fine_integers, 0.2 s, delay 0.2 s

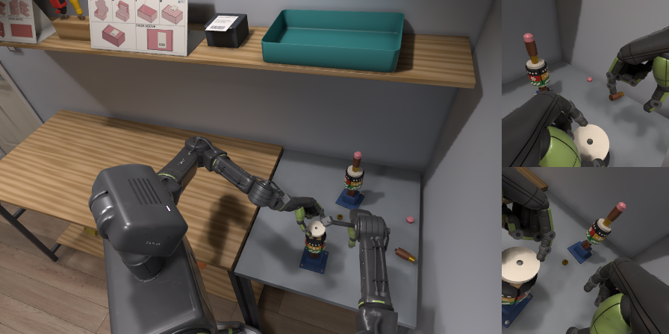R 563 36 988, -5 3 -100, 60 80 0, 35, tips 15 12 125, 15 81 125, 6 43 74, -10 40 66, -22 39 59. L 483 115 979, 19 -57 -80, -95 -32 -1, 32, tips 15 -13 125, 15 -76 125, 6 -44 67, -10 -42 59, -22 -40 53. Base. Camera 160 -393 1889, 18 67 -72, 92 -37 -11
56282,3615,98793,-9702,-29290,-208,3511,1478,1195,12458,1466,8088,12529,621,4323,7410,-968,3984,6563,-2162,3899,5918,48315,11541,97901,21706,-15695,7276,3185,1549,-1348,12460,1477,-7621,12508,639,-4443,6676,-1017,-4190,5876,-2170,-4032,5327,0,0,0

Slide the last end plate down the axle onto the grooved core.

56286,3624,98792,-9700,-29289,-209,3528,1489,1191,12459,1468,8108,12531,622,4324,7421,-969,3985,6572,-2141,3904,5880,48277,11527,95224,21706,-15693,7281,1635,1645,-2020,12399,1591,-7062,12430,640,-4445,6667,-1048,-4127,5948,-2112,-4031,5357,-2,8,-5
